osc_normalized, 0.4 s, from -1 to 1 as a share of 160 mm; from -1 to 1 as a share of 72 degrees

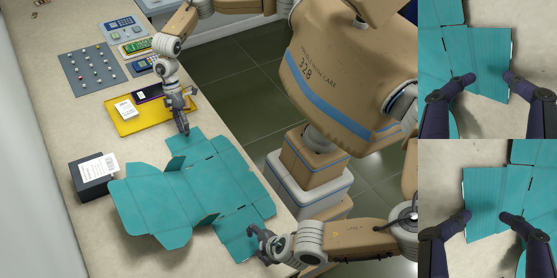R 431 -229 39, -1 52 -85, -2 85 52, 39, tips 0 -31 147, 0 25 147. L 421 238 38, 1 -52 -85, -3 85 -52, 38, tips 0 31 147, 0 -24 147. Base. Camera 747 568 1053, -29 -56 -78, -90 44 2

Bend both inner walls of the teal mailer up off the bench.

[-0.002, 0.061, 0.146, 0.000, 0.000, 0.000, 0.61, 0.000, 0.036, -0.010, 0.000, 0.000, 0.000, 0.001, -0.062, 0.146, 0.000, 0.000, 0.000, 0.62, 0.000, -0.027, -0.008, 0.000, 0.000, 0.000, 0.000, 0.000, 0.000]
